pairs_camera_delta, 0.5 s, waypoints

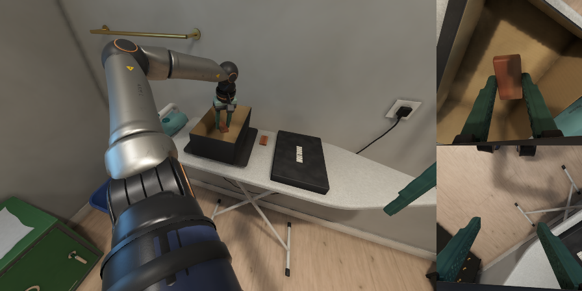R 263 111 193, 0 76 65, -42 -59 69, 80. L 19 -85 693, -5 63 78, -97 17 -20, 34. Camera 1402, 0 -76 -64

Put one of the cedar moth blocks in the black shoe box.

L: position x=-6 y=+67 z=+60 rotation rx=+0.0 ry=+0.2 rz=-0.1 grip=-7
